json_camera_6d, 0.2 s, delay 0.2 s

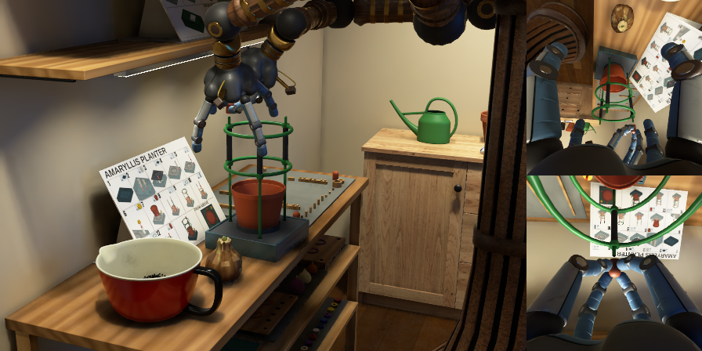R -88 -201 1959, -58 69 43, -77 -28 -57, 19, tips 0 -19 178, 20 0 178, 0 20 178, -18 0 178. L -65 -114 1687, 7 77 64, -82 41 -40, 195, tips 0 110 179, 110 0 179, 0 -110 179, -110 0 179. Base. Camera 775, 0 -96 -29
{"right": {"position": [-0.088, -0.201, 1.959], "rotation": [0.276, 0.662, -0.696, -0.770, -0.281, -0.573], "gripper": 0.019, "thumb": [0.000, -0.019, 0.178], "index": [0.020, 0.000, 0.178], "middle": [0.000, 0.020, 0.178], "ring": [-0.018, 0.000, 0.178]}, "left": {"position": [-0.065, -0.114, 1.687], "rotation": [0.568, 0.492, -0.660, -0.820, 0.410, -0.400], "gripper": 0.195, "thumb": [0.000, 0.110, 0.179], "index": [0.110, 0.000, 0.179], "middle": [0.000, -0.110, 0.179], "ring": [-0.110, 0.000, 0.179]}, "base": [0.000, 0.000, 0.000]}

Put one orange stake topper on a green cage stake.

{"right": {"position": [-0.091, -0.191, 1.965], "rotation": [0.302, 0.622, -0.722, -0.797, -0.250, -0.550], "gripper": 0.004, "thumb": [0.000, -0.011, 0.174], "index": [0.010, 0.000, 0.172], "middle": [0.000, 0.008, 0.173], "ring": [-0.008, 0.000, 0.173]}, "left": {"position": [-0.066, -0.114, 1.688], "rotation": [0.569, 0.491, -0.660, -0.819, 0.411, -0.400], "gripper": 0.195, "thumb": [0.000, 0.109, 0.179], "index": [0.110, 0.000, 0.179], "middle": [0.000, -0.109, 0.179], "ring": [-0.110, 0.000, 0.179]}, "base": [0.000, 0.000, 0.000]}
